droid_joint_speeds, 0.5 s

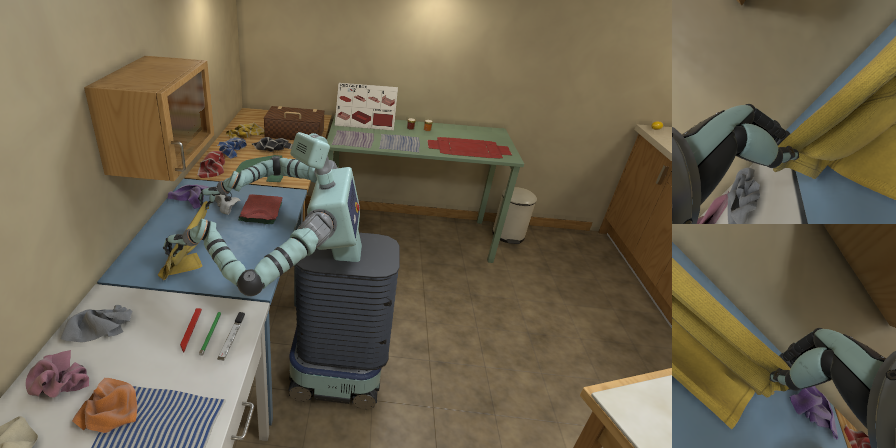R joints 83 48 -58 104 55 -93 100, 653 -96 115, 34 0 -94, 94 1 34, 1, tips 13 33 104, 18 47 105, 4 47 106. L joints 57 64 -29 107 57 -77 71, 653 276 115, 35 0 -94, -94 0 -35, 1, tips 13 -30 105, 18 -44 106, 4 -43 106. Torso joints 149. Base. Camera -90 1699 1227, 7 -84 -54, -99 -11 5

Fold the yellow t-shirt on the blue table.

[-0.25, 0.03, -0.07, 0.34, -0.38, -0.13, 0.29, 1.00, 0.000, 0.000, 0.000, 0.000, 0.000, 0.000, 0.000, 0.000, 0.000, -0.41, 0.04, 0.08, 0.33, -0.48, 0.16, 0.22, 1.00, 0.000, 0.000, 0.000, 0.000, 0.000, 0.000, 0.000, 0.000, 0.000, 0.000, 0.000, 0.000, 0.000]
